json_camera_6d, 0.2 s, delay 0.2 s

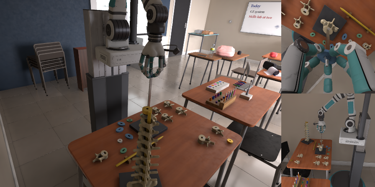R 52 -92 777, -6 89 45, -94 11 -34, 35, tips 0 -26 146, 17 -6 142, 15 21 146, -15 20 146, -25 -8 145. Base. Camera 574, 5 -90 -44
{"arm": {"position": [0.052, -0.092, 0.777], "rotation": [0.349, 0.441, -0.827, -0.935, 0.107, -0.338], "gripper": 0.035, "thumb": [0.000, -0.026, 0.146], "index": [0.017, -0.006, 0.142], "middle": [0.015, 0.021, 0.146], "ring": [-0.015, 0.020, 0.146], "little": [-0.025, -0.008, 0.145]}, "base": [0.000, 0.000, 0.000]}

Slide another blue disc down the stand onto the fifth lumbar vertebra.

{"arm": {"position": [0.052, -0.054, 0.792], "rotation": [0.298, 0.701, -0.648, -0.912, 0.008, -0.411], "gripper": 0.020, "thumb": [0.000, -0.018, 0.143], "index": [0.015, -0.005, 0.141], "middle": [0.008, 0.014, 0.142], "ring": [-0.011, 0.014, 0.143], "little": [-0.016, -0.006, 0.141]}, "base": [0.000, 0.000, 0.000]}
